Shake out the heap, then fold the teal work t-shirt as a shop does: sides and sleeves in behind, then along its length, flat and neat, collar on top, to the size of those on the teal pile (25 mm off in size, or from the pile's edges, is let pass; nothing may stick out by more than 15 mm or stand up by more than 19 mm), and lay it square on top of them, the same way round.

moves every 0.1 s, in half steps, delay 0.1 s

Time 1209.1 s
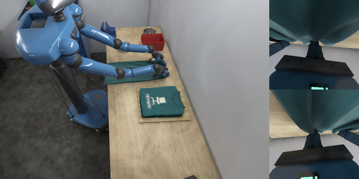C554 R585777493563568537450500587004e471735453 L582777522571568480527500596004e461727537

hold
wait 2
R498494501 L497498499
R496484500499500498500 L495486498498500501500
R493472499501498497500 L490472498
R488460499503498496500 L487460500498500496500
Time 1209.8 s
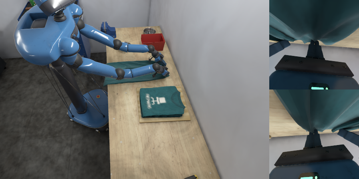C554 R585775493563568537450500586004e470737453 L581775522570568480527501596004e460729538

R483458497502500495500 L481460498
R480460496502500495500 L479460497500500496500
R479462497503500496500 L479462497499500494500
R479462497503500496500 L479464497497500495500
R474466497503500496500 L476464496497500495500
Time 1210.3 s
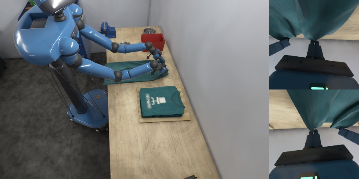C554 R580764493566565538449500586004e465742452 L576765521573565479527500596004e454738538

R472468498502500495500 L473466495
R475474499502500495500 L476474496498500496500
R481482498 L483482497
R490490498502500499500 L490492498
hold
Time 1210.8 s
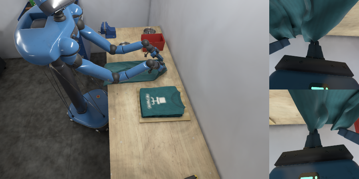C554 R573757492568562539449501586004e461748451 L570758520575562479527501596004e450744538

hold
hold
R500498500
hold
R498498501 L498496501
R493490499 L493488499501500497500
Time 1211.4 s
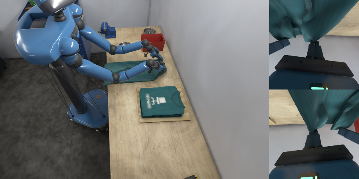C554 R573757492568562540449500586004e460748451 L570758520575562479527501596004e449744537

R486480498 L486480498
R477466498501500497500 L477468498500500496500
R470458497503502496500 L470458499
R467456496503502496500 L466456499498498496500
R467456496 L465456497498498496500
